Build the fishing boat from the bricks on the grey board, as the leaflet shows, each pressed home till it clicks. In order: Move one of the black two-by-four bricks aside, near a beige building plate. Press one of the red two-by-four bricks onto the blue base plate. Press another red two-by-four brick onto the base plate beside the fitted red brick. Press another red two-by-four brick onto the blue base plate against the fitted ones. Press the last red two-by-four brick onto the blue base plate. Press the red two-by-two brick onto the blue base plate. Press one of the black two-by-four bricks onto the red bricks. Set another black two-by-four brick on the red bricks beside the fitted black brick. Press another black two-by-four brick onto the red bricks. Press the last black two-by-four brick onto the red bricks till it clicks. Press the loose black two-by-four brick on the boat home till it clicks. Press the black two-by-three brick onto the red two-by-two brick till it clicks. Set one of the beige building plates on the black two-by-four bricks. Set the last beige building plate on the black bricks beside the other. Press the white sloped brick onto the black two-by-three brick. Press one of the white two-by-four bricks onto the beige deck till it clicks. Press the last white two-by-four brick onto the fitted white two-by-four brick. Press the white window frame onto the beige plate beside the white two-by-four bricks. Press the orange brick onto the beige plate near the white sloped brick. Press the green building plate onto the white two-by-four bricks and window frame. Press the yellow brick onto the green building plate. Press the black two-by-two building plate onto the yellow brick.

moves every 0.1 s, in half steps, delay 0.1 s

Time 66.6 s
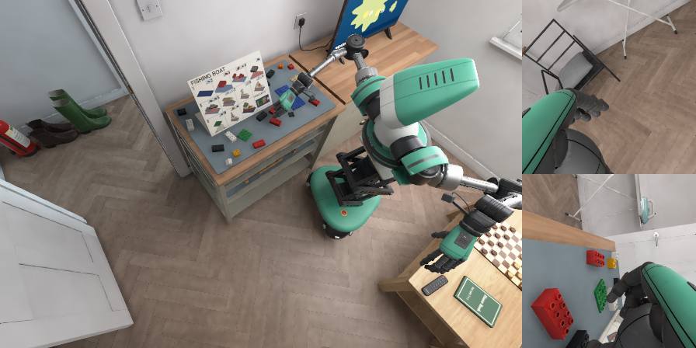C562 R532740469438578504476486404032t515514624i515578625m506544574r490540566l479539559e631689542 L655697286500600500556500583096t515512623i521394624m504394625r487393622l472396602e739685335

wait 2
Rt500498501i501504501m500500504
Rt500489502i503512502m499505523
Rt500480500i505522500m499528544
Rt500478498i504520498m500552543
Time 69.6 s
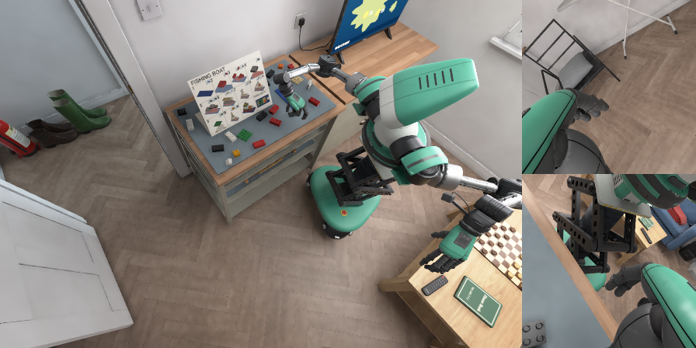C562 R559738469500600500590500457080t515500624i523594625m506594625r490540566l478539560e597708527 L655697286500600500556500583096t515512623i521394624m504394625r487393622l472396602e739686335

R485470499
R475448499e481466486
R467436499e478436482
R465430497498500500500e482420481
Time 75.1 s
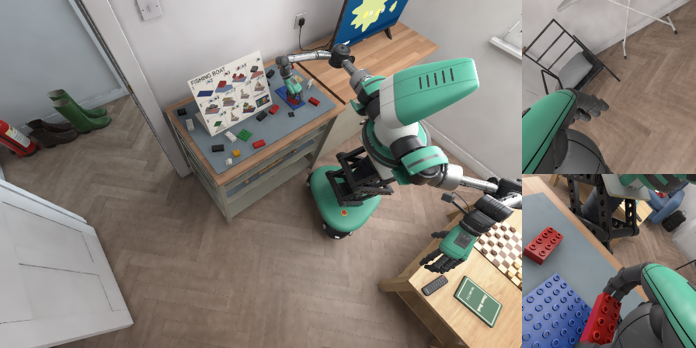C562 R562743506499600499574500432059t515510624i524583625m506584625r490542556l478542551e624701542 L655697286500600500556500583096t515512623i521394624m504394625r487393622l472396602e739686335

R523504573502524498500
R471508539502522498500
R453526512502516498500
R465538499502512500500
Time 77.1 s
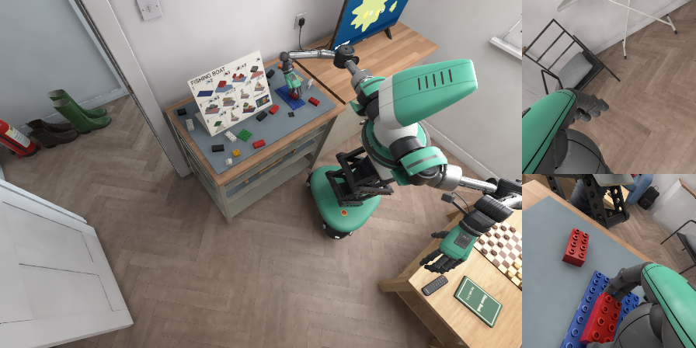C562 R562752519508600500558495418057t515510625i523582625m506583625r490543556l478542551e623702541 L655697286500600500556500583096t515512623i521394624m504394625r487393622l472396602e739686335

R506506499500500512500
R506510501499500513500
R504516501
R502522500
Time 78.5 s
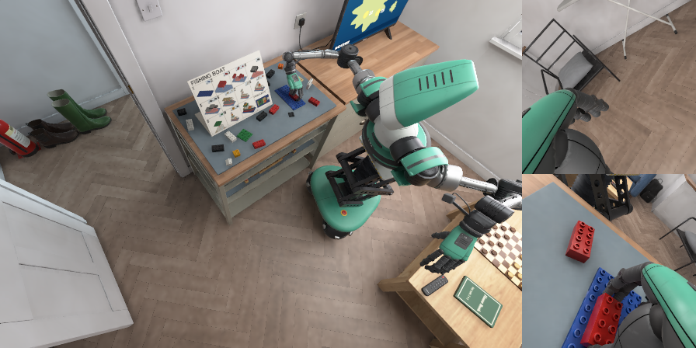C562 R563754519499600499558500419057t515508624i523580625m506581624r490543556l478542551e627703542 L655697286500600500556500583096t515512623i521394624m504394625r487393622l472396602e739686335

R502500500t502534494i499485498m500486497
Rt500511499i500495499m500495499
Rt500499500i499500500m500500499
Rt500499500i500501500m500501500
R500500500t500499500i500502500m500502500
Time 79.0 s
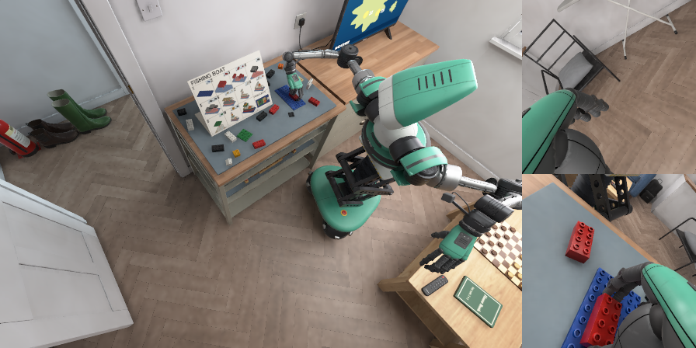C562 R563754519499600499558500419061t515506624i523582625m506582624r490543556l478542551e628702543 L655697286500600500556500583096t515512623i521394624m504394625r487393622l472396602e739686335

Rt500499500i500502500m500502500
Rt500496500i500505500m500505500r500499501l500499501
Ri500505500m500505501r500497503
Rt500499500m500503501r500498506l500499504
Rt501502500r500499504l500499503
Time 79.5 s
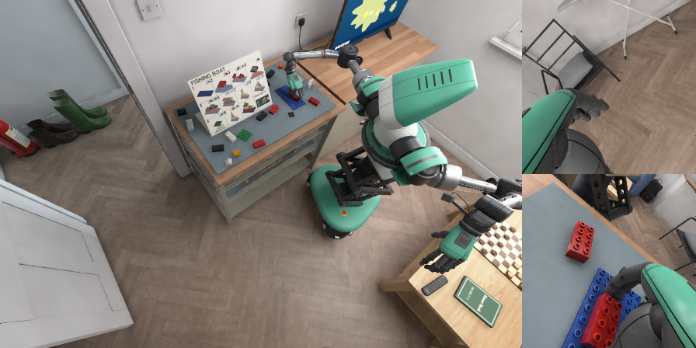C562 R563754519499600499558500419071t514502624i523587625m506588625r490540558l478541552e628702543 L655697286500600500556500583096t515512623i521394624m504394625r487393622l472396602e739686335

R500496500r500500503l501499506
R500476500t500502500r500500502
R504454501500498500500t500499500i500503500m500503500r500500502l501499504
R517448511500492500500t500495500i500506500m500506500r500500502l500500502
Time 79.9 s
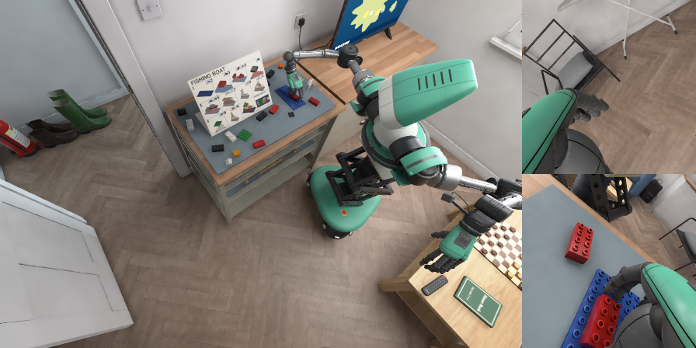C562 R563750519499600499558500419069t515504624i523588625m506588625r490540563l479540558e628702543 L655697286500600500556500583096t515512623i521394624m504394625r487393622l472396602e739686335

R529454521500490500500m500506500r500500502l500500501
R535458523500488498500r500500502
R555470501502484498500r500500502
R579488469502480498500e563494507
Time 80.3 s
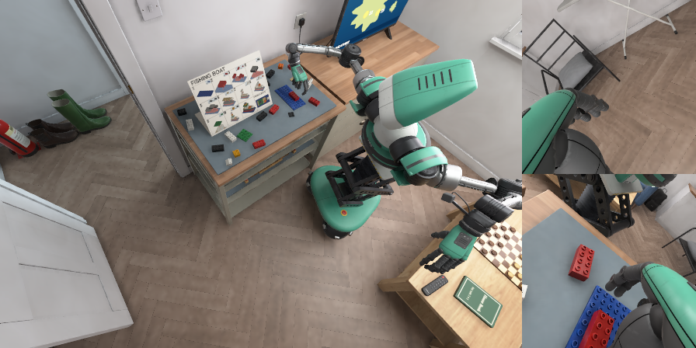C562 R571740522499600499566500425080t515499624i523594625m506594625r490540565l479539559e634702544 L655697286500600500556500583096t515512623i521394624m504394625r487393622l472396602e739686335

R593498448502480498500e573482505
R592500442500482498500e572470501
R568512455500484498500e551468498
R541524471500488498500e528470496
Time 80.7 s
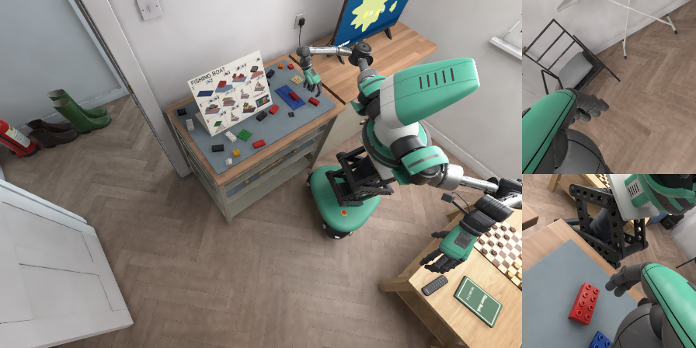C562 R589740513499600500575500434080t515499624i523594625m506594625r490540566l479539559e648697544 L655697286500600500556500583096t515512623i521394624m504394625r487393622l472396602e740685335

R518522486500494498500
hold
R502502500
hold
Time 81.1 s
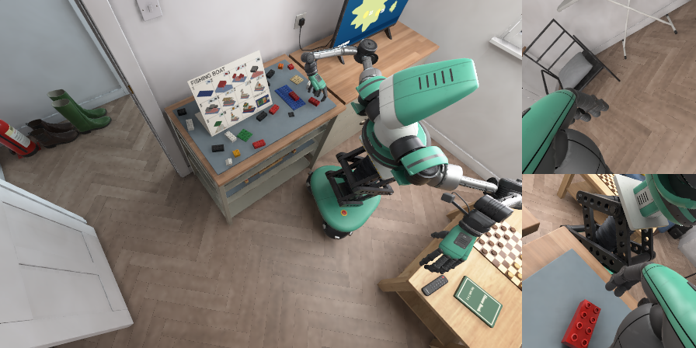C562 R592743510500600500578500437080t515499624i523594625m506594625r490540566l479539559e650695544 L655697286500600500556500583096t515512623i521394624m504394625r487393622l472396602e739686335

hold
hold
R499512504500498500500
R499524506
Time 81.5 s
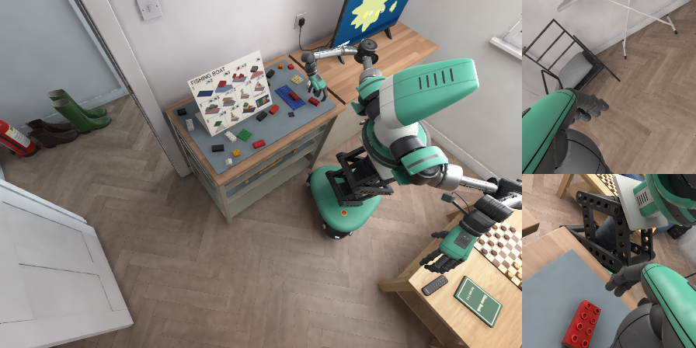C562 R592745510500600500578500438080t515499624i523594625m506594625r490540566l479539559e650695544 L655697286500600500556500583096t515512623i521394624m504394625r487393622l472396602e739686335

R501532506500498500500
R501534506
R501534504
R500530502
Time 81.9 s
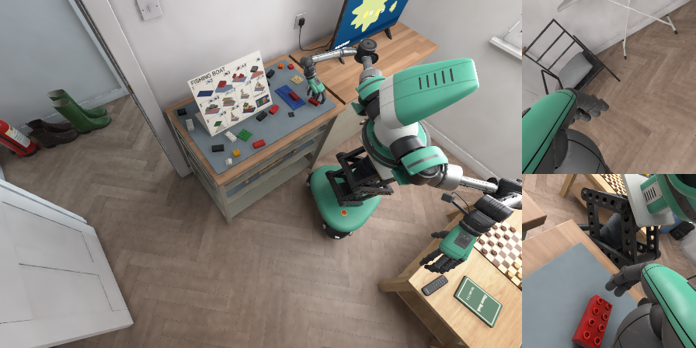C562 R592753511500600500578499438080t515499624i523594625m506594625r490540566l479539559e649695544 L655697286500600500556500583096t515512623i521394624m504394625r487393622l472396602e739686335

R500522500
R500512500
R500504500
hold
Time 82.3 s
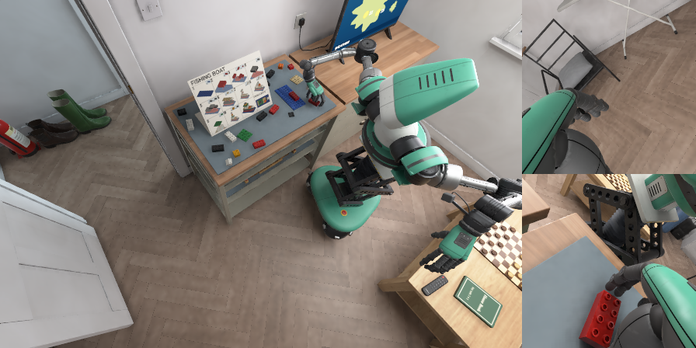C562 R592755511500600500578500438080t515499624i523594625m506594625r490540566l479539559e649695544 L655697286500600500556500583096t515512623i521394624m504394625r487393622l472396602e739686335

Rt500504500i500496500m500497500
Rt500509500i500491500m500492500
Rt500513500i500487500m500488500
Rt500512500i500487500m500488500
Rt500511500i500489500m500488500
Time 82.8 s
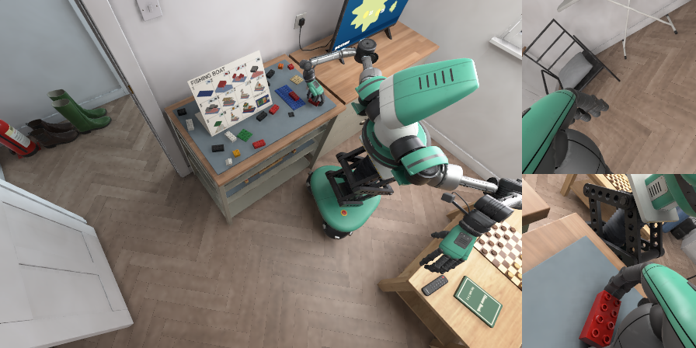C562 R592755511500600500578500438060t515508624i523583625m506584625r490540566l479539559e649695544 L655697286500600500556500583096t515512623i521394624m504394625r487393622l472396602e739686335

Rt500504500i500499500m500501500
Rt501510500i500499500m500500499r500500498l500500498
Rt501516499i500496500m500497499r500500497
Rt501514499i499494500l501500497
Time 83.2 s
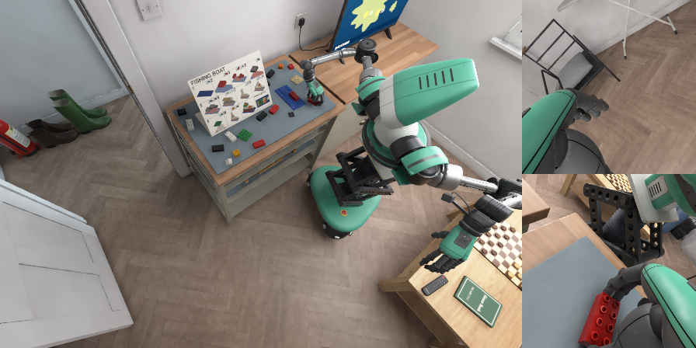C562 R592755511500600500578500438060t515509624i524584625m507585625r490540565l479539558e649695544 L655697286500600500556500583096t515512623i521394624m504394625r487393622l472396602e739686335

R500492500t501513499i499491499m500493499r500500497
R500482500r500500497l501501498
R500466500r500500497l500500498
R500456500
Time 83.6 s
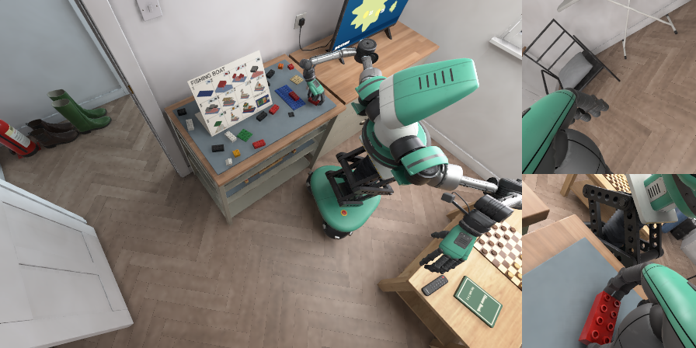C562 R592752511500600500578500438059t515509624i523583625m507584625r490540561l479540555e649694544 L655697286500600500556500583096t515512623i521394624m504394625r487393622l472396602e739686335

R502468500t501514499i500493500r500500497l500500498
hold
R500498498r500501498l500501498
hold
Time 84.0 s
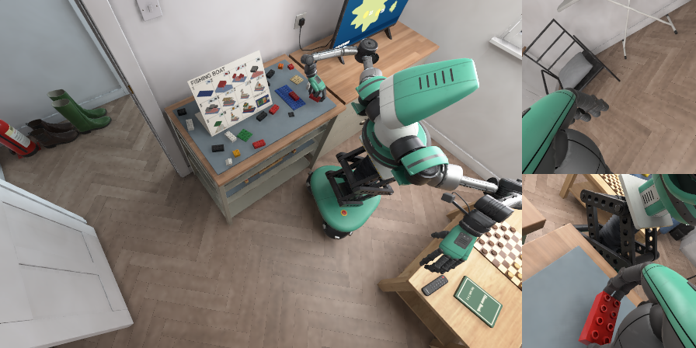C562 R592747511500600500578500438059t515510624i524583625m507584625r491540558l479540553e650694544 L655697286500600500556500583096t515512623i521394624m504394625r487393622l472396602e739686335

R498496500
R492480502500502500500r499501499l500501499
R482464502500506500500
R454464503500510500500
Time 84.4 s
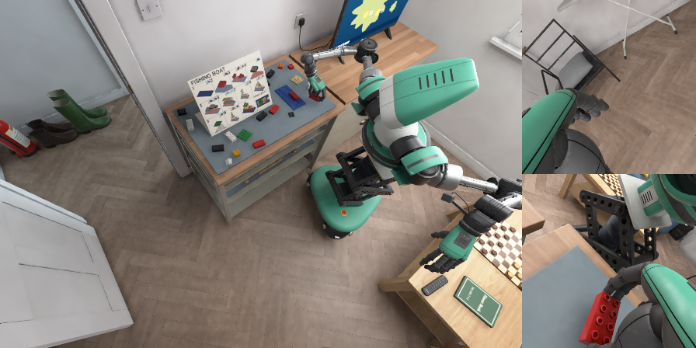C562 R591744511500600500578500437059t515510624i524583625m507584625r490541557l478541552e648694544 L655697286500600500556500583096t515512623i521394624m504394625r487393622l472396602e739686335

R423472504500516500500r500501499
R401484506500518500500
R391494508500520500500
R393500508500520500500
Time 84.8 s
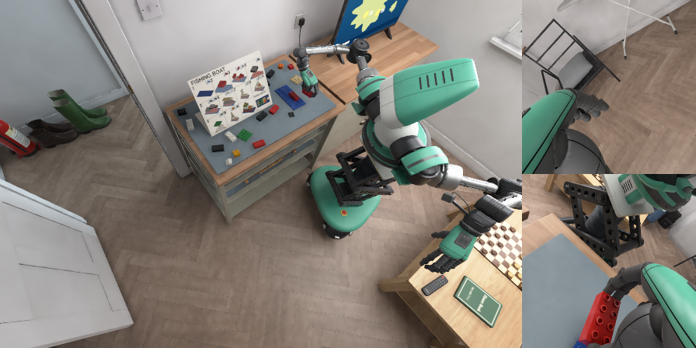C562 R571739513501600499568499427059t515510624i524583625m507584625r490542556l478542551e631697543 L655697286500600500556500583096t515512623i521394624m504394625r487393622l472396602e739686335

R406502507502518502500
R436514505502514502500
R464526503502510502500
R484520503500506502500
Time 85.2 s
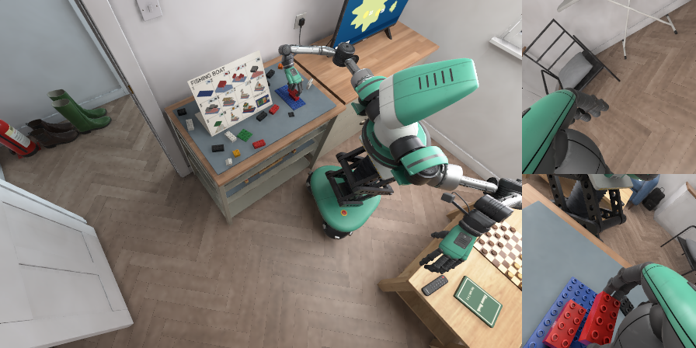C562 R557741513501600500561499420059t515510624i524583625m507584625r490542556l478542551e619700540 L654697286500600500556500583096t515512623i521394624m504394625r487393622l472396602e739686335

hold
hold
hold
R499506494514504499500t502524497i499487499m499489498r500501500
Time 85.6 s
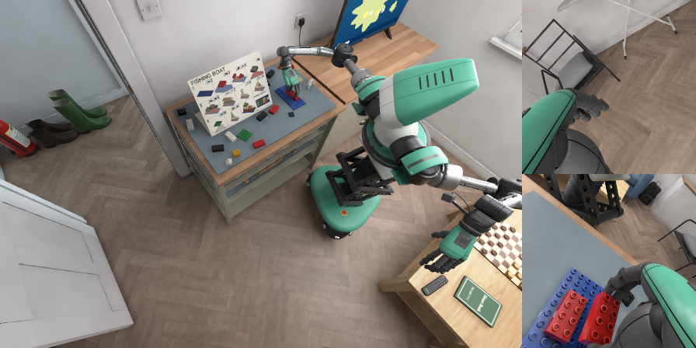C562 R555743514500600500559499419059t515510624i524583625m507584625r490542556l478542551e619700540 L655697286500600500556500583096t515512623i521394624m504394625r487393622l472396602e739686335

R498514490525506495500t503537492i498480497m499482496
R500524492518504496500t504541490i498478497m499481496
R502532498t504542489i498477496m499480495
R502530502502500500500
